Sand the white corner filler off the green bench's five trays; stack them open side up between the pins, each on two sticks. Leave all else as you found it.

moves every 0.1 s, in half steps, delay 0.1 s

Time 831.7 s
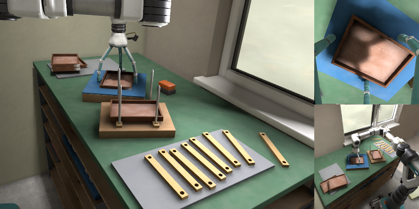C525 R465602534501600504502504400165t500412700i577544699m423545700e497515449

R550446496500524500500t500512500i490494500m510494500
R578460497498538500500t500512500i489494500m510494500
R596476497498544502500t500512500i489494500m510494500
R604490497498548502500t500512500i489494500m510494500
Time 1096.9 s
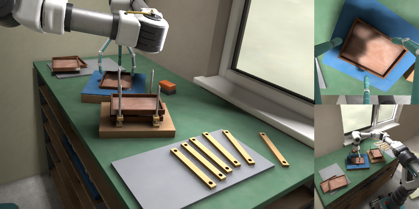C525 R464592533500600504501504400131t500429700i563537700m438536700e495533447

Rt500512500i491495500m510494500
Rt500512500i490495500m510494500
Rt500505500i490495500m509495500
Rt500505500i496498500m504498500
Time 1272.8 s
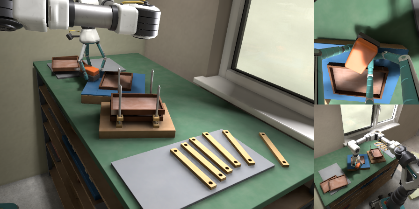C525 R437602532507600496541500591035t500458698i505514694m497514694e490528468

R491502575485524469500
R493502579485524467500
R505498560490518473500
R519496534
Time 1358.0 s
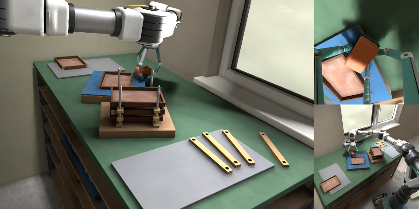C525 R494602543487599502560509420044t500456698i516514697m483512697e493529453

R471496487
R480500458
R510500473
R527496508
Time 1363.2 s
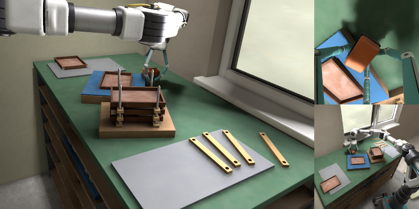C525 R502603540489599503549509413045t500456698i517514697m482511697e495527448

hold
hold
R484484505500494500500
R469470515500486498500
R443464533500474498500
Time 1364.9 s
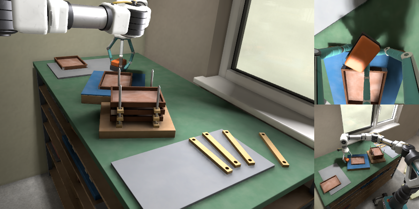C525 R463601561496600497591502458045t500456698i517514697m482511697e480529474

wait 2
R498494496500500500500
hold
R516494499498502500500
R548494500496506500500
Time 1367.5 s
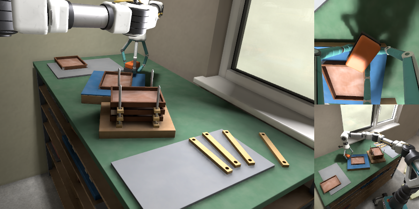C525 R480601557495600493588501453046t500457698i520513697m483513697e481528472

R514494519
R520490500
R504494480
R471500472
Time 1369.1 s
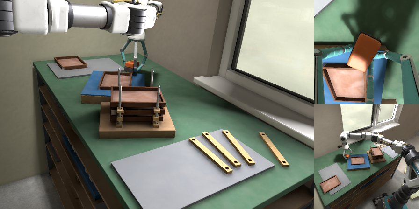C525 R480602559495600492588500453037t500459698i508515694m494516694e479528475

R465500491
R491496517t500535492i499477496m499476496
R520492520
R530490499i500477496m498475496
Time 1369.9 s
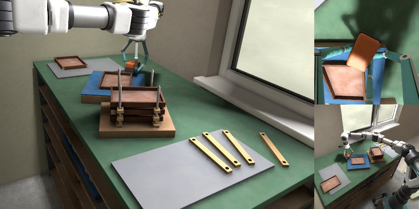C525 R480602557495600492588501453037t500458698i509514695m493515694e481528472

R520492520
R530490499i505476497m493474497
R508494479
R472500474i506476497m493475497
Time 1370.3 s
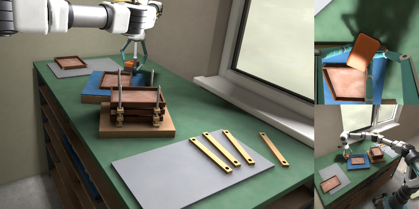C525 R480602559495600492588500453037t500458698i509514695m493514694e479528475

R465500491
R492496519
R520492520
R530492499
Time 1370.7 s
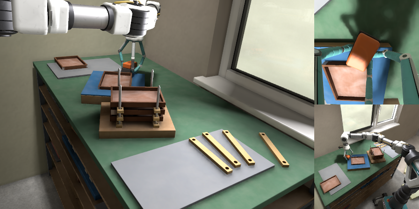C525 R477602558495600492588500453037t500457698i510513695m492514694e481528473

R508496479
R471500472
R465500491
R490496519
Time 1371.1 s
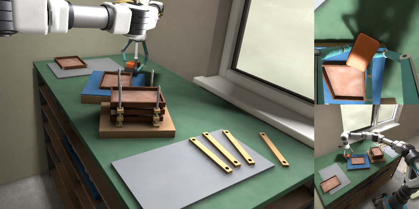C525 R480602557495600492588501453037t500457698i510513695m492514694e481528472

R520492520
R530492499
R508494479
R472500474
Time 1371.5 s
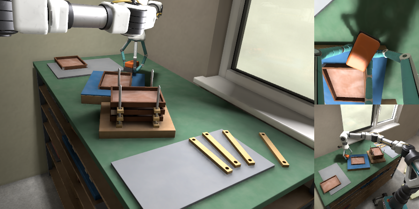C525 R480602559495600492588500453037t500457698i510513695m492514694e479528475

R465500491
R489496517
R520492520t500538490i506477497
R530492499
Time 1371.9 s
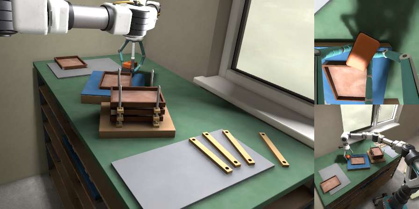C525 R477602558495600492588500453037t500457698i510513695m492514694e481528473

R508496479
R472500474
R453500492
R462498522
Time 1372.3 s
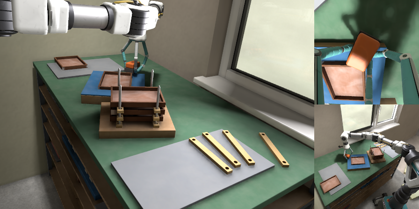C525 R480602557495600492588501453038t500457698i510513695m492514694e481528472

R455496530502496500500
R421496519508488499500
R408496500510486499500e502502500
R429494492
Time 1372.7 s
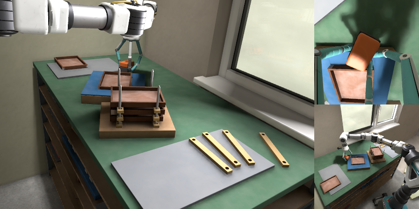C525 R472602561496600493589501455038t500457698i510513695m492514694e479529475

Ri507477498m494476498
R488496497
hold
Ri504477497
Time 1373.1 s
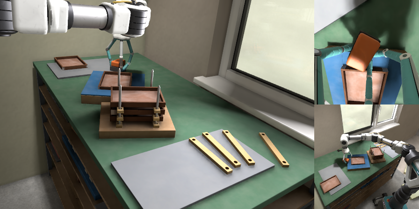C525 R463602560496600496591502459038t500457698i512513696m492514695e480529474

R504496496
R530496495500508500500
R560496495500518500500
R584496494500524500500
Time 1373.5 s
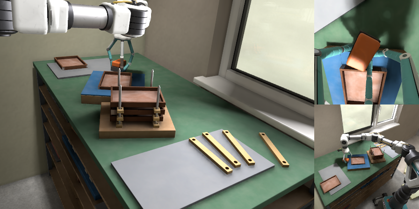C525 R465602560496600496590502457038t500457698i512513696m492514695e480529474

R587496490500526500500
R568494480
R540494470502510498500
R495496470
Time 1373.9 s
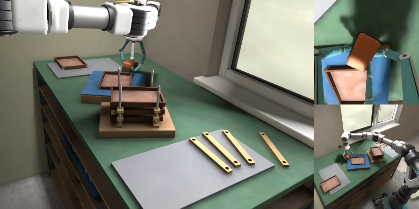C525 R478602558495600496584502446038t500457698i512513696m492514695e482528471

R462500479
R474498504
R506496520498500500500
R527494510
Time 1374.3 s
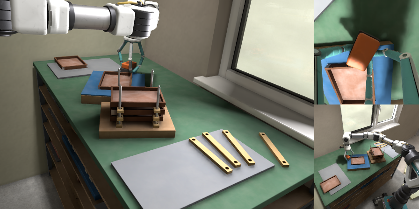C525 R476602557496600497584502445038t500457698i513512696m492514695e484528468

R521494490
R488498477
R462498481
R474498504
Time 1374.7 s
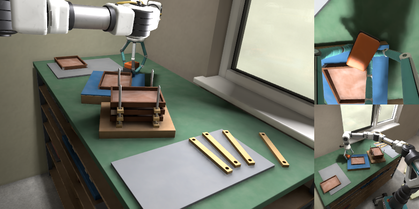C525 R478602556496600497583502445038t500457698i513512696m493514695e484528469

R506496520i501478496m492477498
R527494510
R523494490
R490498477
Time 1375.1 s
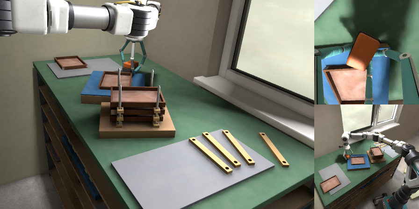C525 R479602558496600497583502445038t500457698i513512696m492514695e483528470

R462498481
R476498504
R506496520
R527492510
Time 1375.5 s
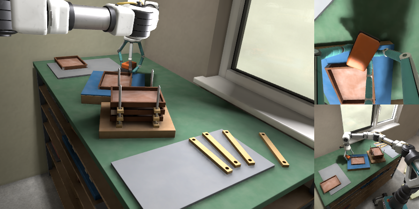C525 R476602557496600497584502445038t500457698i513512696m492514696e484529468

R523494490
R490496477
R462498481
R474498504
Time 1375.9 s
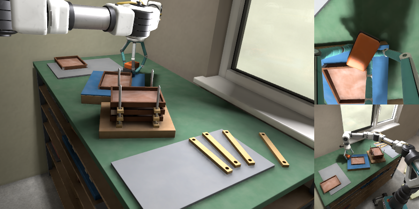C525 R478602556496600497583502445038t500457698i513512696m492514695e484528469

R506496520
R527494510
R523494490
R488496477
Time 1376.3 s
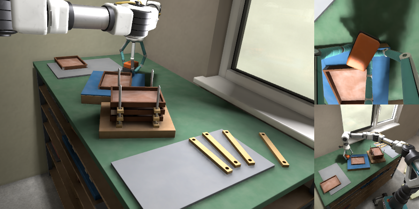C525 R479602558496600497583502445039t500457698i513512696m492514696e483529470

R462498481
R474498504
R506496520
R527492510
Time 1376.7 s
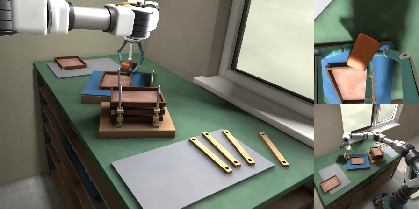C525 R476602557496600497584502445039t500457698i513512696m491514696e484529468

R523492490
R490496477
R462500481
R474498504
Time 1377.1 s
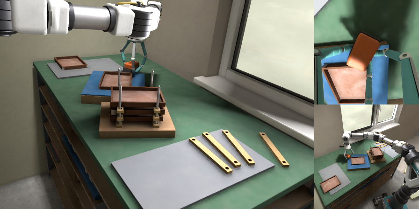C525 R478602556496600497583502445039t500457698i513512696m492514696e484529469

R506496520
R527492510
R523494490
R490498477
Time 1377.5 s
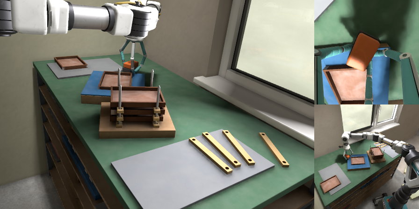C525 R479602558496600497583502445039t500457698i513512696m491514696e483529470

R462498481
R474498504
R506496520
R527494510
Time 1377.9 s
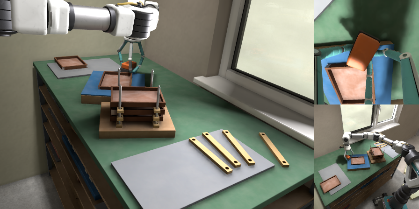C525 R476602557496600497584502445039t500457698i513512696m491514696e484529468

R523494490
R490496477e513496485
R462498481
R474496504
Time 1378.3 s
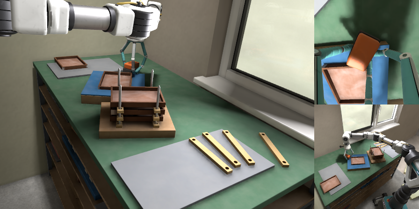C525 R478602556496600497583502445039t500457698i513512696m492514696e484529469

R506496520
R527492510
R523494490
R490498477
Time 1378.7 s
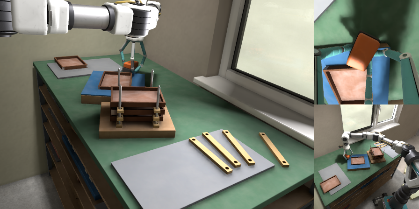C525 R479602558496600497584502445039t500457698i513512696m491514696e483528470

R462500481
R474498502
R506496518
R527492510
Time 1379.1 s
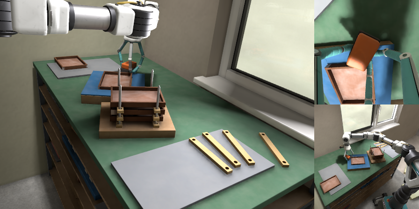C525 R476602557496600497584502445039t500457698i513512696m491514696e484528468

R523494492
R492496479
R464498481
R458498506
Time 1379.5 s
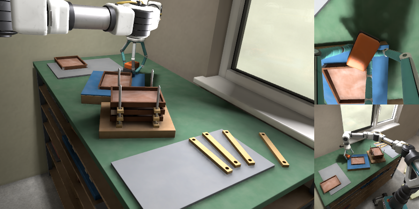C525 R479602556496600497583502445039t500457698i513512696m492514696e484528469

R460498528500498500500
R436496530500484500500
R411494520500470500500
R418494505500472500500
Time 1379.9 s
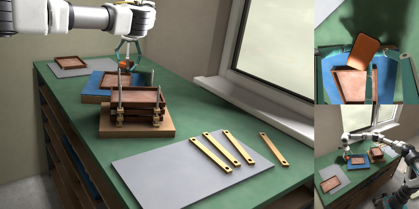C525 R470602560496600497586502449039t500457698i513512696m491514696e482529472

R450494498
hold
hold
hold
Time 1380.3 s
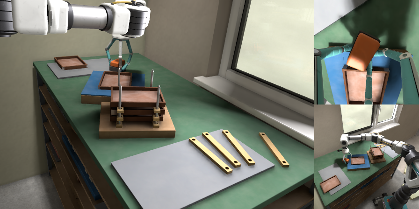C525 R462602560496600496590502457039t500457698i513512696m491514696e480529474

hold
R530496497500508500500
R564494494498518502500
R590494494498526502500
R593494490498528502500
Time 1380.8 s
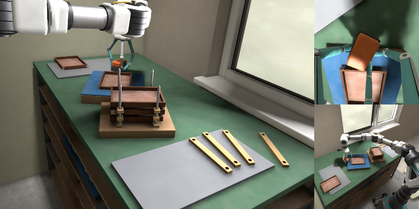C525 R466602560496600496589502454039t500457698i513512696m491514696e480529474

R570494480
R541494468500510500500
R495498468
R462500479
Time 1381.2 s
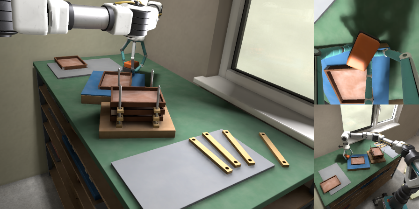C525 R479602558494600495583502444039t500457698i513512696m491514696e483528471

R474500504
R506496520i500478496m492476497
R527492510
R523494490
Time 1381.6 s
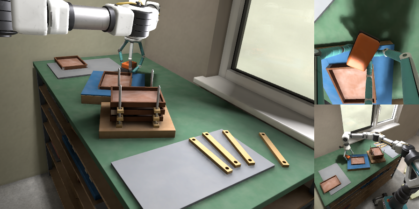C525 R477602557494600496582502443039t500457698i513512696m491514696e483529470

R488498477
R462500479m495476496
R474498504
R506496520
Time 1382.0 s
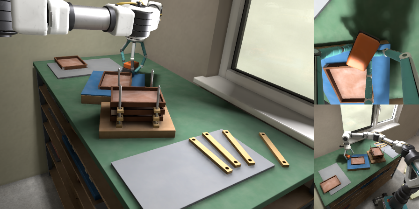C525 R477602556494600496582503443039t500456698i513512696m491513695e484529469

R527492510
R523494488
R488498475
R462500479
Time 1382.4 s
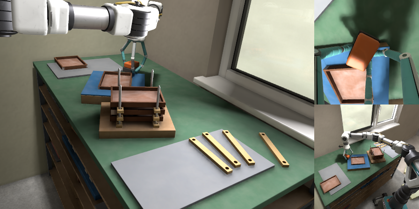C525 R479602557494600495582502443039t500456698i512512696m490513695e483529470

R474498504
R506494520
R527492510
R523492490
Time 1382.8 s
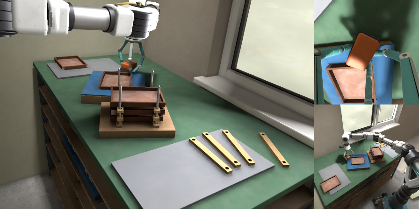C525 R476602557494600496583502444039t500456698i513512696m490513695e483529470

R488498477
R462500481
R474498504
R506496520
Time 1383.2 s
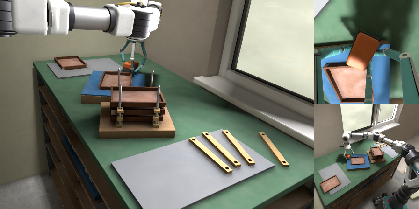C525 R477602556494600496582503443039t500456698i513511696m491513695e484529469

R527492510
R523494490
R490498477
R462500479e507498491
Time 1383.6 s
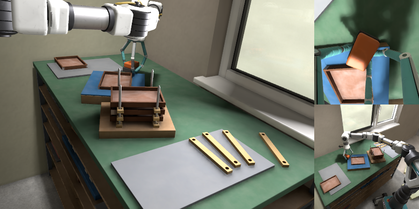C525 R479602557494600495582502443039t500456698i513512696m490513695e483529470

R474498504
R506494520m493477497
R527492510
R523494490
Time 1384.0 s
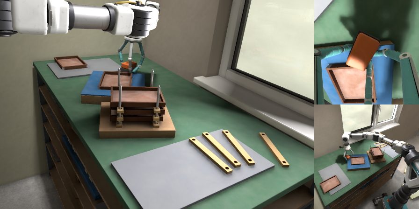C525 R476602557494600496583502444039t500456698i513512696m490513695e483528470

R488498477
R462498481
R474498504
R506496520
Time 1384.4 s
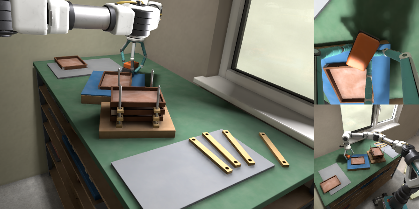C525 R477602556494600496582503443039t500456698i513512696m490513695e484528469

R527492510
R523492490m496477497
R490496477
R458500480
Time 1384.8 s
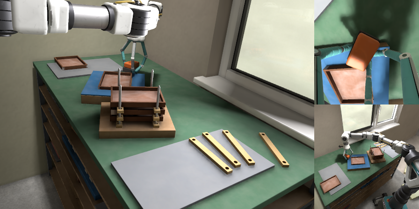C525 R479602557494600495582502443039t500456698i512512696m489513695e483528470

R454500506
R460498526500498498500
R442496529500484498500
R415496520502472498500
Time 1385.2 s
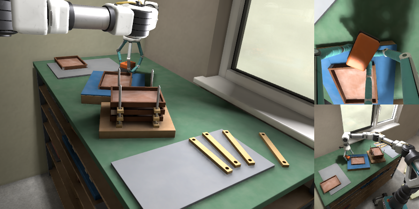C525 R474602557494600496583502444039t500456698i513512696m490513695e483528471

R420496507502472498500
hold
hold
R496496496
